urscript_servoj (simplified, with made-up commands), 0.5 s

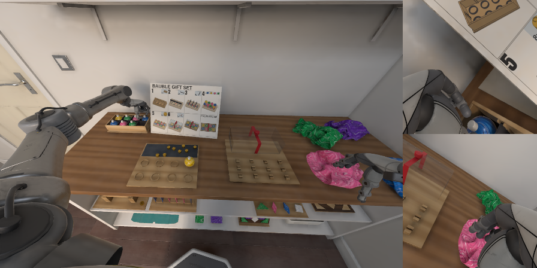R joints 52 108 -59 125 -106 45 -134, 478 -400 959, 0 0 -100, 100 0 0, 104, tips 9 -10 133, 25 112 135, 6 113 135, -11 113 131. L joints 56 65 -53 57 98 -48 -22, 764 568 861, 3 -3 -100, -95 30 -4, 14, tips 16 -29 122, 18 -71 124, 7 -47 75, -11 -44 68. Torso joints 667. Base. Head 14 42. Camera 136 21 1372, 72 18 -67, 24 -97 0
right: servoj([0.9000, 1.8826, -1.0249, 2.1790, -1.8471, 0.7852, -2.3425])
right: rq_move(0)
right: set_thumb([0.009, -0.010, 0.133])
right: set_index([0.025, 0.112, 0.135])
right: set_middle([0.006, 0.113, 0.135])
right: set_ring([-0.011, 0.113, 0.131])
left: servoj([0.9705, 1.1344, -0.9220, 0.9865, 1.7162, -0.8430, -0.3908])
left: rq_move(221)
left: set_thumb([0.016, -0.029, 0.122])
left: set_index([0.018, -0.071, 0.124])
left: set_middle([0.007, -0.047, 0.075])
left: set_ring([-0.011, -0.044, 0.068])
set_torso([0.667])
set_base([0.000, 0.000, 0.0000])
set_head([0.2441, 0.7325])

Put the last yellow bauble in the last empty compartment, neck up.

right: servoj([0.8992, 1.8818, -1.0256, 2.1787, -1.8489, 0.7843, -2.3415])
left: servoj([1.1266, 1.1546, -0.8548, 0.8827, 1.8116, -1.1110, -0.6172])
left: rq_move(224)
left: set_thumb([0.016, -0.030, 0.122])
left: set_middle([0.007, -0.047, 0.080])
left: set_ring([-0.010, -0.044, 0.070])
